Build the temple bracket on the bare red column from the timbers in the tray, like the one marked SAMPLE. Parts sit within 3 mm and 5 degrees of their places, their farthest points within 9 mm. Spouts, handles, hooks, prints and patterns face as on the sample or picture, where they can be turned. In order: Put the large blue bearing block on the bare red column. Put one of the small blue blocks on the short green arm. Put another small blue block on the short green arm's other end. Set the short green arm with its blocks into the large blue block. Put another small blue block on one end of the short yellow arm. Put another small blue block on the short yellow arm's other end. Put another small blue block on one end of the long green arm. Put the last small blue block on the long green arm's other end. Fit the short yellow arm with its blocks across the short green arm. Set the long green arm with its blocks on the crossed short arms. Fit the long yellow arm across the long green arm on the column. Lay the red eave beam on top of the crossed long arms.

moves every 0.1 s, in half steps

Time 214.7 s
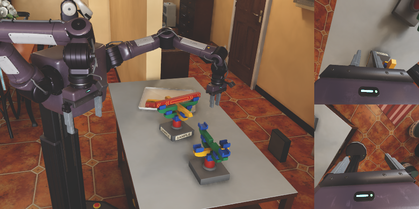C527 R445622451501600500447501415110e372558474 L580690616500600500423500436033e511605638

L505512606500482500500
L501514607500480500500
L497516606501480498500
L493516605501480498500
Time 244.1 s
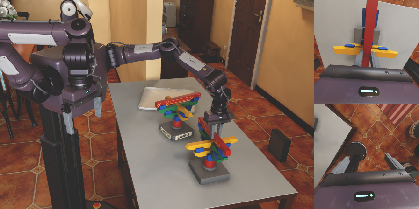C527 R445623451501600500447501415110e372558474 L567690537500600500404500471021e515605589

L497506503498500499500
L497510503496500499500
L498512501
hold
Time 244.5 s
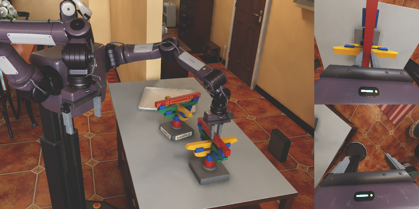C527 R444623451501600500447501415110e372558474 L567690537501600499404500471021e515605590

hold
L498506499500500500500
L499500498501500498512
L499498498
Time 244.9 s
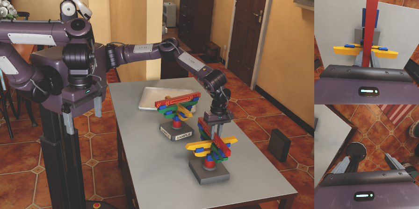C527 R445623451501600500447501415110e372558474 L567690536501600500404501471021e515605589

hold
L498498501500500500500
L495498503
hold
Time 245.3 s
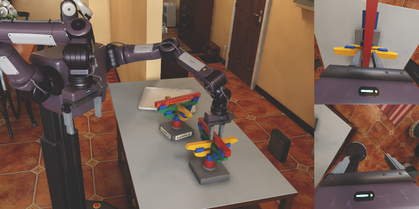C527 R445623451501600500447501415110e372558474 L567690536501600500404501472033e515605589

hold
hold
L499480504
L498460506
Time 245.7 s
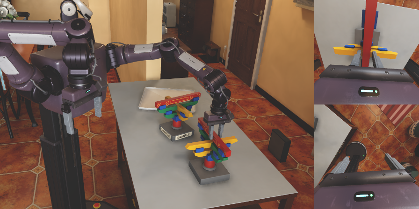C527 R445623451501600500447501415110e372558474 L567688536501600500404501471033e515604589

L497450516
L497454530499500502500
L500458542e496468522
L501466552
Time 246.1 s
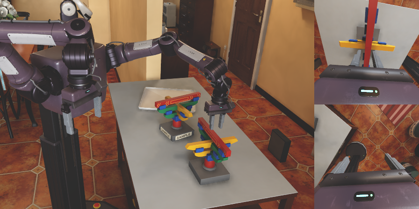C527 R445623451501600500447501415110e371558474 L567678541500600500404500472033e514597594

L502474570
L502484589
L505486602
L505486608
